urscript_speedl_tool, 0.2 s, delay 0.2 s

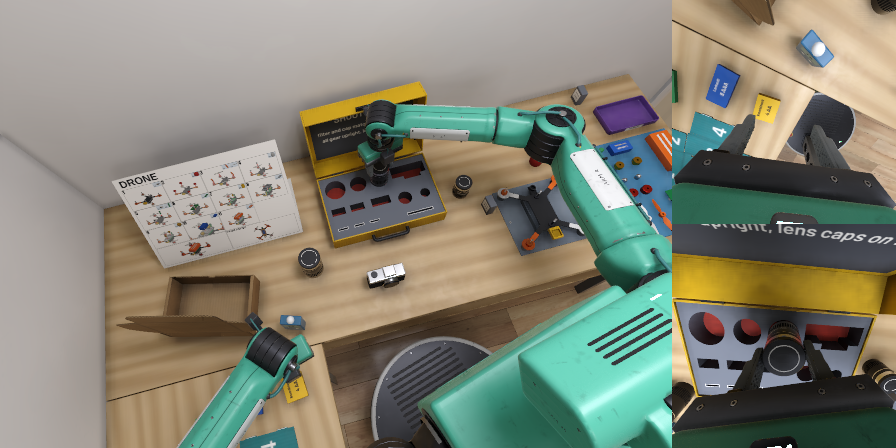R 47 980 606, 0 100 1, 87 -1 49, 52. L -171 946 81, 0 100 1, 87 0 49, 77. Base. Camera 1097, -7 91 40, 100 8 0

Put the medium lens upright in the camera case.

speedl(in_tool([0.000, -0.001, 0.090, 0.00, 0.00, 0.00]), a=5) # right
rq_move(157) # right
speedl(in_tool([0.000, 0.000, 0.000, 0.00, 0.00, 0.00]), a=5) # left
rq_move(76) # left
set_base([0.000, 0.000, 0.00])
